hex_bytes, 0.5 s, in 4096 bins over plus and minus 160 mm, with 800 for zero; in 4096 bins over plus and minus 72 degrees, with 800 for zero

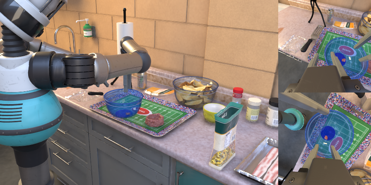R -59 488 1273, -2 100 -2, 32 2 95, 42. L -191 481 1304, 28 70 65, 95 -11 -29, 42. Camera 650, 0 37 93, 100 0 0

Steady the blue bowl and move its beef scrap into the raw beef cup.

837855AAB7E37F27F97A57797F2A007F4803809799
